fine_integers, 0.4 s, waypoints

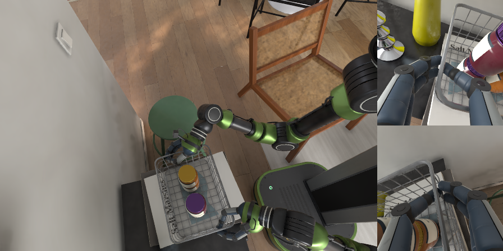R 674 -265 839, 80 11 -59, -9 -95 -28, 0, tips 0 -7 144, 12 6 146, -12 12 146. L 545 19 841, 82 12 -55, 22 -97 11, 0, tips 0 9 144, 12 -4 146, -12 -7 146. Camera 592 13 1623, -2 -45 -89, -97 21 -8
67401,-26509,83898,-26074,3008,-12831,0,0,-653,14378,1152,563,14557,-1151,1157,14599,54523,1869,84055,-27357,-3920,-14793,0,0,890,14379,1152,-443,14585,-1151,-696,14626

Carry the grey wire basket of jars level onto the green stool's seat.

67292,-26616,85096,-26029,3042,-12841,49,0,1955,12706,1151,-1531,13358,-1152,-1247,13373,54286,1815,85211,-27358,-3936,-14814,0,0,-1626,12787,1152,1762,13352,-1152,1700,13347
